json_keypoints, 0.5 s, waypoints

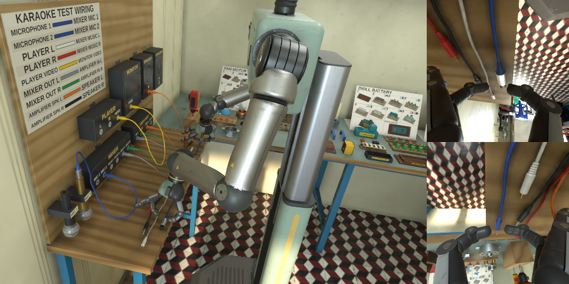R 295 -463 32, 10 -40 -91, 99 7 8, 20, tips 0 -20 129, 23 101 130, 0 18 130, -23 102 129. L 371 158 30, 22 37 -90, -95 28 -12, 28, tips 0 24 129, 23 -100 131, 0 -22 130, -23 -102 129. Base. Camera 200 985 821, 2 -88 -48, -99 -7 9
{"right": {"points": [283.0, -414.2, 141.1, 275.1, -464.3, 30.5, 315.3, -461.3, 33.7], "thumb": [0.0, -20.1, 129.0], "index": [23.0, 101.2, 130.5], "middle": [0.0, 18.0, 130.3], "ring": [-23.0, 102.2, 129.2]}, "left": {"points": [344.2, 112.8, 137.8, 347.8, 164.4, 26.9, 393.7, 150.7, 32.5], "thumb": [0.0, 24.0, 128.7], "index": [23.0, -100.4, 131.2], "middle": [0.0, -22.0, 130.4], "ring": [-23.0, -102.3, 129.2]}, "base": [0.0, 0.0, 0.000]}

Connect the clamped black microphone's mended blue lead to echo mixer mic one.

{"right": {"points": [289.4, -430.5, 116.0, 280.5, -481.1, 5.7, 320.3, -478.5, 8.6], "thumb": [0.0, -20.4, 128.6], "index": [23.0, 103.6, 128.1], "middle": [0.0, 18.7, 130.4], "ring": [-23.0, 102.3, 129.2]}, "left": {"points": [347.7, 110.1, 111.8, 346.7, 163.5, 1.7, 392.7, 149.8, 5.2], "thumb": [0.0, 24.2, 128.6], "index": [23.0, -102.6, 129.1], "middle": [0.0, -21.9, 130.5], "ring": [-23.0, -102.1, 129.2]}, "base": [0.0, 0.1, 0.000]}
